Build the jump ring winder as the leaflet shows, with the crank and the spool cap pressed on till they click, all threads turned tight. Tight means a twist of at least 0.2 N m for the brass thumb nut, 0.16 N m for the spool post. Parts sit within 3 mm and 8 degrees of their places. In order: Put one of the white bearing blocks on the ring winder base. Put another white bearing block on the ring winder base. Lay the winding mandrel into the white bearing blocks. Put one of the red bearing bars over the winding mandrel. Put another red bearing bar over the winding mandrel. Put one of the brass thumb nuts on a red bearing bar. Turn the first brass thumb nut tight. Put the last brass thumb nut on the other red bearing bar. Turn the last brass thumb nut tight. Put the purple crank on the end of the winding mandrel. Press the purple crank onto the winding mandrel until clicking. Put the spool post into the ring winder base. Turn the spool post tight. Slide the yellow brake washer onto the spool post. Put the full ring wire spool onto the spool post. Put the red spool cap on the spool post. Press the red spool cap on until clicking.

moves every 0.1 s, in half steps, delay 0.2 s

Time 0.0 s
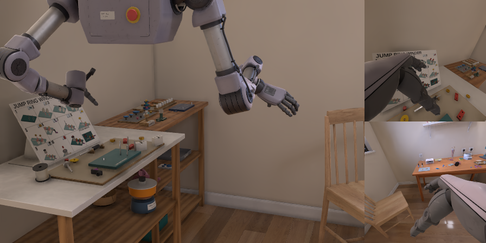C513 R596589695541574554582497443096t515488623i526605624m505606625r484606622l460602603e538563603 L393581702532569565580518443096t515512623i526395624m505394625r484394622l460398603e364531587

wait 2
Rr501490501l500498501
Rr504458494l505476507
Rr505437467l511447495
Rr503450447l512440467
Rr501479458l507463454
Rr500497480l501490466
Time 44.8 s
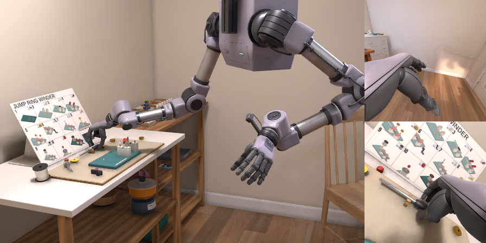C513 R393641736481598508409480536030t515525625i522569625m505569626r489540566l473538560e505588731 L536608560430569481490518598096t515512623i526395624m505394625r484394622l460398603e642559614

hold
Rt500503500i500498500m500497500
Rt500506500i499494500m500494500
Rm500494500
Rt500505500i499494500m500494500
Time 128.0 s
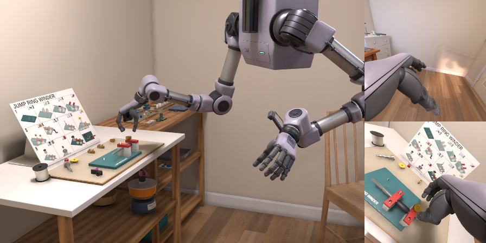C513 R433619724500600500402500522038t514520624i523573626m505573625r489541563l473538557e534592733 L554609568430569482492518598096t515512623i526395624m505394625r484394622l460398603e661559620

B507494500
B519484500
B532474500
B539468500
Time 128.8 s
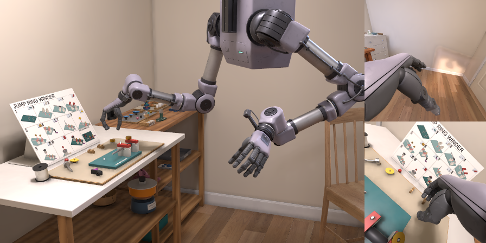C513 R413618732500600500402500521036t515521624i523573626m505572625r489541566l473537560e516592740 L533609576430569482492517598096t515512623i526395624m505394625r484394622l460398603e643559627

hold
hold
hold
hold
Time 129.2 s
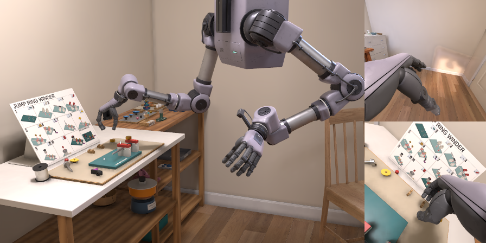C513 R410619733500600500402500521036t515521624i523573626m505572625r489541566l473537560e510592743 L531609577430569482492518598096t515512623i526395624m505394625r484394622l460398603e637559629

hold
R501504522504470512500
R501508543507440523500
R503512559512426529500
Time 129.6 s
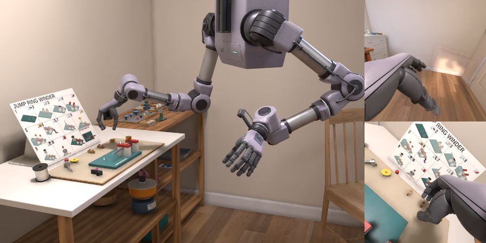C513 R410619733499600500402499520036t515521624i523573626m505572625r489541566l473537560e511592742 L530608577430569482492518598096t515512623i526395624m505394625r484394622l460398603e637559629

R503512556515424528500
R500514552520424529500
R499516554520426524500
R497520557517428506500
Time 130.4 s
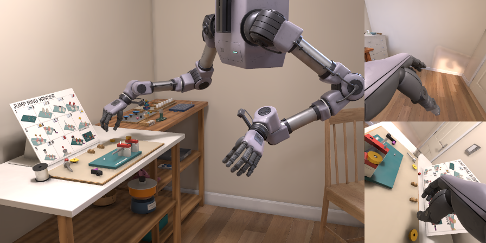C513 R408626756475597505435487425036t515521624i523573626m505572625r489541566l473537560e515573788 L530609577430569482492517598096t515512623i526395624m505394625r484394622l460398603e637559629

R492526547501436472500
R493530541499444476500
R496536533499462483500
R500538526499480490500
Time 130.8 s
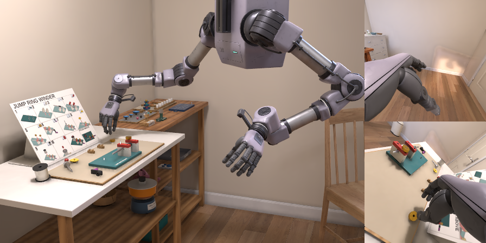C513 R407632767494600501476499403036t515521624i523573626m505572625r489541566l473537560e494567783 L530609577430569482492518598096t515512623i526395624m505394625r484394622l460398603e637559629

R503526514
hold
hold
R500500500501500498500
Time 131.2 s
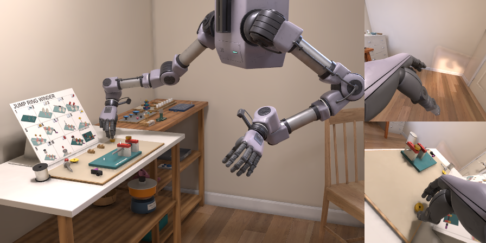C513 R407638771499600499489499401036t515521624i523573626m505572625r489541566l473537560e479564773 L530609577430569482492518598096t515512623i526395624m505394625r484394622l460398603e637559629

hold
hold
R500512500
R501524498
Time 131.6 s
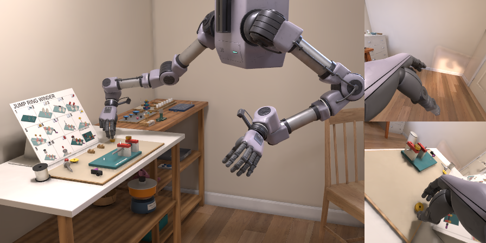C513 R407638771500600500489500401036t515521624i523573626m505572625r489541566l473537560e478564772 L530609577430569482492518598096t515512623i526395624m505394625r484394622l460398603e637559629

R499528497
R500522500
R500512500
hold
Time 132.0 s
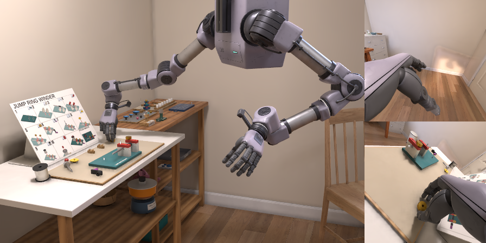C513 R407642771500600500489500401036t515521624i523573626m505572625r489541566l473537560e475563769 L530608577430569482492518598096t515512623i526395624m505394625r484394622l460398603e637559629

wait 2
Rt500502500i500497500m500498500
Rt500505500i499494500m500495500
hold
Rt500505500i499494500m500495500
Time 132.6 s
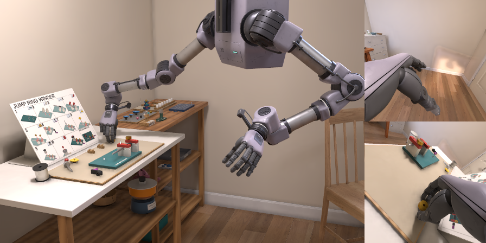C513 R407643771500600500489500401036t515522624i523572626m505572625r489541566l473537560e474563768 L530609577430569482492518598096t515512623i526395624m505394625r484394622l460398603e637559629

Rt500504500i499494500m500495500
Rt500504500i499494500m500495500
Rt500504500i499493500m500495500
Rt500501500i500498499m500499500
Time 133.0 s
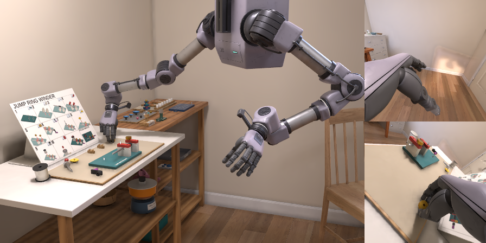C513 R407643771500600500489500401023t515528624i522564626m505566625r489541566l473537560e474563768 L530609577430569482492518598096t515512623i526395624m505394625r484394622l460398603e637559629

Rt501509497i500495498m500497498r500500499l500500499
Rt502517495i499493497m500494497r500500497l500500497
R500498500t502521493i499490496m500492496
R498488499r500500497l500500497
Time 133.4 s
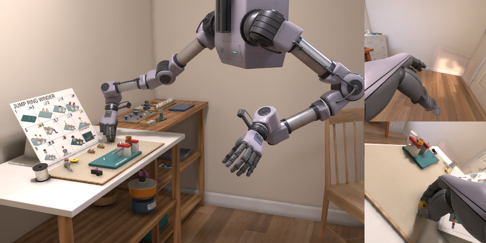C513 R407643771500600500489500401020t515528625i522562626m505563625r489541566l473537559e474563768 L530609577430569482492518598096t515512623i526395624m505394625r484394622l460398603e637559629

R499474502i499489497m500491497r500500497l500500498
R501466503i499489497l500500498
R502464501r500500497l500500498
R501476498
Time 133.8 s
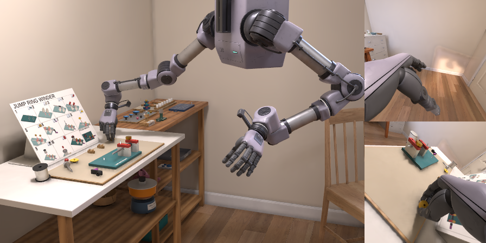C513 R407640771500600500489500401017t515530624i522561625m505563625r489541562l473538556e476564770 L530608577430569482492518598096t515512623i526395624m505394625r484394622l460398603e637559629

Rm500491496r500501497l500501498
R498498499
hold
Rr500501498l500501498 B499501500
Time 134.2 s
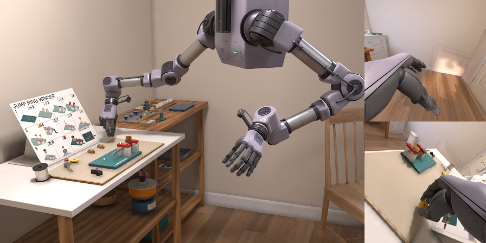C513 R407636771500600500489500401017t515530624i522561626m505563625r488541558l473538554e480564774 L530609577430569482492517598096t515512623i526395624m505394625r484394622l460398603e637559629

B496509500
B489522500
B482537499
B478545499
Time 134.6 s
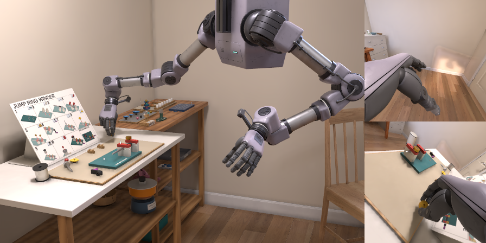C513 R407635771500600500489500401017t515530624i522561626m505563625r488542556l472539551e480564773 L531609577430569482492517598096t515512623i526395624m505394625r484394622l460398603e638559628

B477547499
R500500500 B480540500
B487527500
B494512500
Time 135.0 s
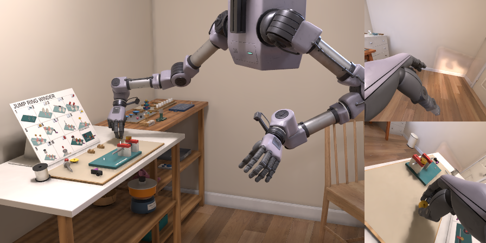C513 R421636757500600500489500401017t515530624i522561626m505563625r488542556l472539551e493564760 L544608563430569482492518598096t515512623i526395624m505394625r484394622l460398603e651559615

hold
hold
hold
hold
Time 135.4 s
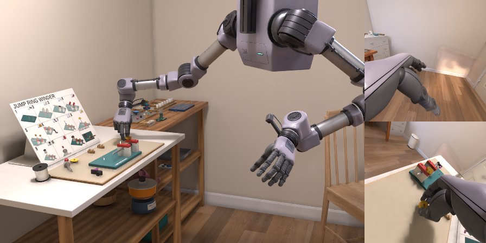C513 R427636751500600500489500401017t515530624i522561626m505563625r488542556l472539551e500564754 L550608557430569482492518598096t515512623i526395624m505394625r484394622l460398603e657559609

hold
hold
R501476498502498508500
R503450492502494515500
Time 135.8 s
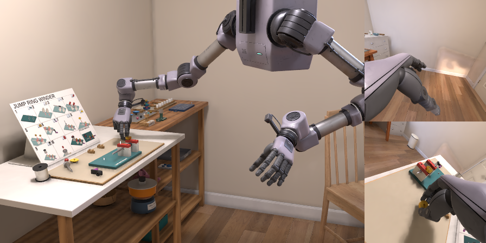C513 R426636752500600500489500401017t515530624i522561626m505563625r488542556l472539551e499564754 L550609558430569482492518598096t515512623i526395624m505394625r484394622l460398603e656559610

R505432473504490524500
R505432444505490529500
R506442412506488532500
R507464396505486529500
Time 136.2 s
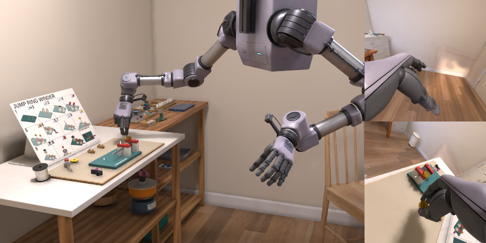C513 R426627750490600502492501400017t515530624i522561626m505563625r488542556l472539551e508565762 L550609558430569482492517598096t515512623i526395624m505394625r484394622l460398603e656559609

R503478383502484508500
R498492387500484481500
R490500392497482463500
R490510404494484456500
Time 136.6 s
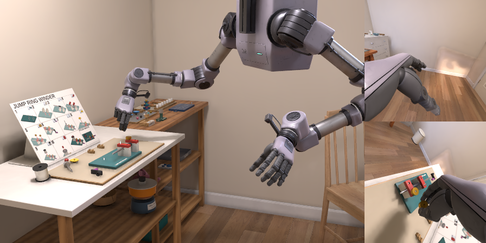C513 R427619730474596504501504400017t515530624i522561626m505563625r488542556l472539551e516570763 L550609558430569482492518598096t515512623i526395624m505394625r484394622l460398603e656559610

R495518426497488467500
R499522452498494485500
R502518478
hold
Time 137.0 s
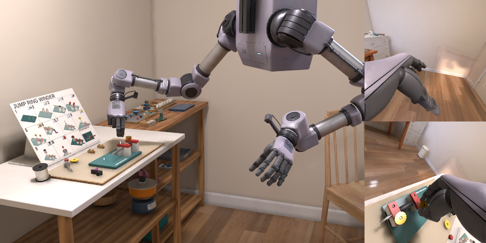C513 R427620710498600500512500401017t515530624i522561626m505563625r488542556l472539551e501575738 L549608558430569482492518598096t515512623i526395624m505394625r484394622l460398603e656559610

hold
hold
hold
hold
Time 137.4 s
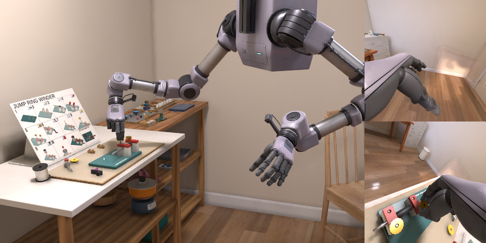C513 R427623707500600500513500401017t515530624i522561626m505563625r488542556l472539551e500575735 L550609558430569482492518598096t515512623i526395624m505394625r484394622l460398603e656559610

hold
R499500502
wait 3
R499502502
R499506502
R499510502
R500512500498500499500
R500510500
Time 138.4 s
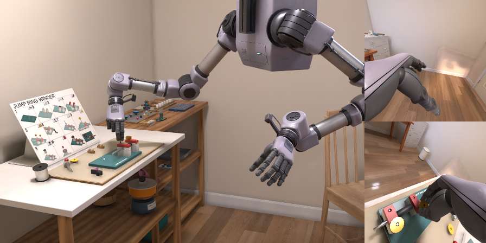C513 R427623708500600500513500401017t515530624i522561626m505563625r488542556l472539551e500575735 L550609558430569482492518598096t515512623i526395624m505394625r484394622l460398603e656559609

R500510500
R500508500
hold
hold
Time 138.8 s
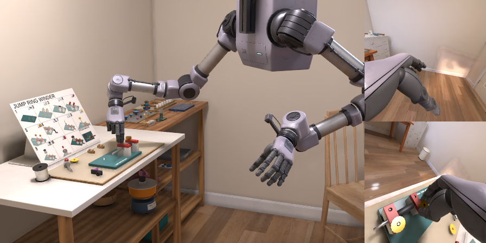C513 R427625708501600499513499401017t515530624i522561626m505563625r488542556l472539551e500575734 L550609558430569482492518598096t515512623i526395624m505394625r484394622l460398603e656559609

R500502500500514500500t502521493i499487495m500489495r500501500l500501500
R500502500502536501500t502523492i499486495m500488495
R500502500502568501500t502524492
R500502500500596500500
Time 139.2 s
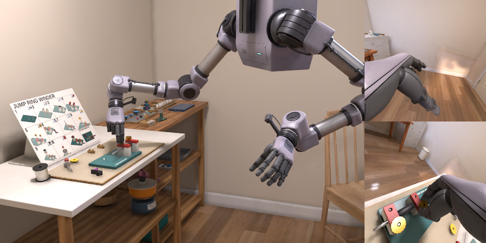C513 R427626708501600499510499401017t515530624i522561626m505563625r488543555l472539551e501575735 L549608558430569482492518598096t515512623i526395624m505394625r484394622l460398603e656559609

R498502499499610502500
R497502501499612502500
R497502501499614502500
R497502501501616503500
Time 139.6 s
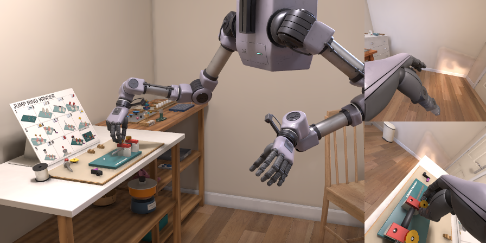C513 R427626707500600500452500412017t514530624i522561625m505562625r488543555l472540551e515582741 L550609558430569482492517598096t515512623i526395624m505394625r484394622l460398603e656559609

R497502501502614501500
R497502501502612501500
R496502502502616501500
R496502502502616501500
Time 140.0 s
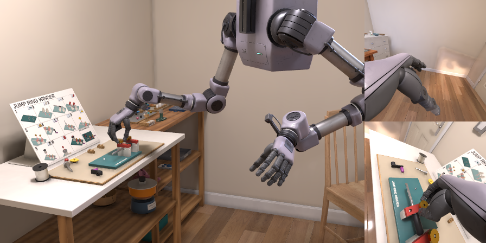C513 R426626707500600499404499473017t514530624i522561625m505562625r488543555l472540551e528590729 L550609558430569482492518598096t515512623i526395624m505394625r484394622l460398603e656559610

R498502503502616501500
R498502503503612499500t504525491
R498502503503612499500
R498502503503616499500
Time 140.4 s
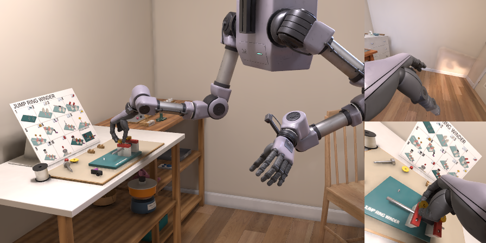C513 R426626707499600499414500551017t514529624i522560625m505562625r488543555l472540551e527591709 L550608558430569482492518598096t515512623i526395624m505394625r484394622l460398603e656559610

R498502503503616499500
R501502503501616498500
R501502503500614500500
R501502503501608498500
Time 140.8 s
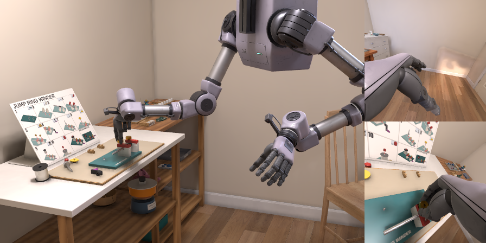C513 R426626708500600500477499597017t514529624i522560625m505562625r488543555l472540551e512584697 L550608558430569482492518598096t515512623i526395624m505394625r484394622l460398603e656559610

R501500503501568498500
R501500503501530498500
hold
hold
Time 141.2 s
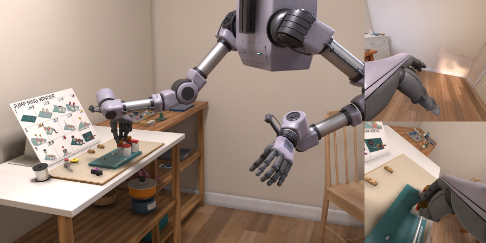C513 R426626708500600501543499590017t513530624i522560625m505563625r488543555l472540551e495572694 L549608558430569482492518598096t515512623i526395624m505394625r484394622l460398603e657559609

R500500500500498500500t504519494i499491497m500491496
R500498500500496500500t501507499i500497499m500497499
R500498500500490500500t500499500i500501500m500501500
R500498500500478500500
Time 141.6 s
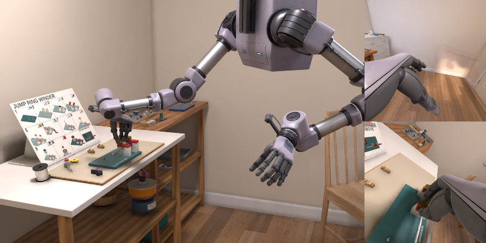C513 R426626708500600501545499589017t513530624i522560625m505563625r488543555l472540551e494571694 L550608558430569482492518598096t515512623i526395624m505394625r484394622l460398603e656559609

R498498499500442500500m500501500
R501498498500404500500t500500499i500501500
R504498498498384499500t500497500i500503500m500503500
R504500500498382499500t500494500i501509500m500506500r500499503l500499502
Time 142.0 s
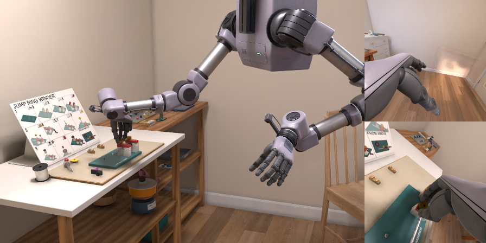C513 R425625708500600501526499596020t513528624i522561625m505564625r488543555l472540551e499575695 L549608558430569482492517598096t515512623i526395624m505394625r484394622l460398603e656559610

R502500501499380502500t501495500i501509499m500505500r500497506l501498505
R503500499499378502500t501499500i501505500r500497506l501498506
R503500499499378502500i500501500r500498506l500499505
R500498500499380502500r500500505l500500503
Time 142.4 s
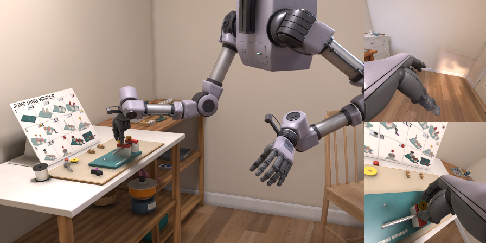C513 R426625708501600500447501585032t514523624i522569625m505569625r488542558l473539553e519588701 L549608558430569482492517598096t515512623i526395624m505394625r484394622l460398603e656559609

R500498500499380502500i500499500l500500502
R500500500499380502500r500500502
R500500500497380501500
R500498500498380499500l500500501
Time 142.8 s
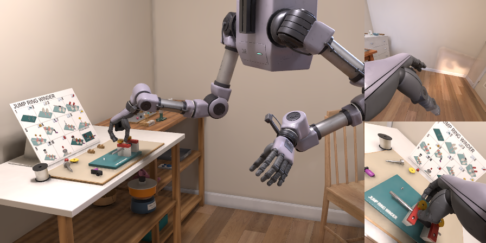C513 R426625708501600501401501514032t515524624i523570625m505570625r489540565l473538558e529592718 L550608558430569482492517598096t515512623i526395624m505394625r484394622l460398603e657559609

R500498500498380499500
R500498500497378498500
R502498501497378498500
R499496502497380498500
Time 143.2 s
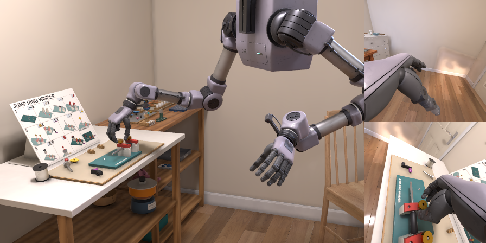C513 R426625708500600502423501436031t515524624i523570625m505570625r489540566l473538560e522586737 L550609558430569482492517598096t515512623i526395624m505394625r484394622l460398603e657559609

R500498500497378498500
R498498499497380498500
R500500500499378497500
R501500498499386497500
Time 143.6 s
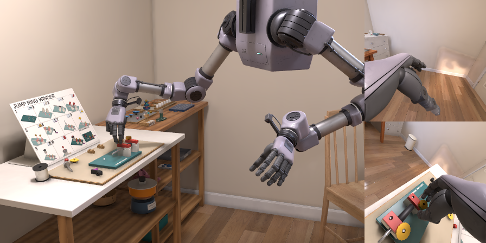C513 R426626708499600501499501400031t515524624i523570625m505570625r489540566l473538560e504577737 L550609558430569482492518598096t515512623i526395624m505394625r484394622l460398603e657559609

R502498497499426497500
R503496499500468496500
R503500502502494497500
hold
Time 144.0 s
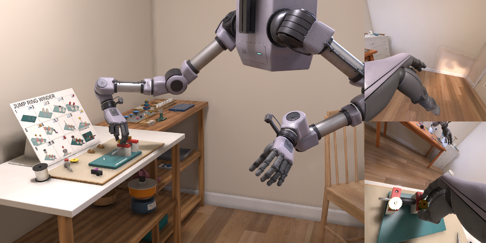C513 R426626708499600499566500425031t515524624i523570625m505570625r489540566l473538560e486565720 L549608558430569482492518598096t515512623i526395624m505394625r484394622l460398603e656559610

Rt500501500i500498500m500498500
R501498498500502500500t500505500i500495500m500495500
R503498499502504501500m500495500
R502500501502506501500t500504500i500495500m500495500
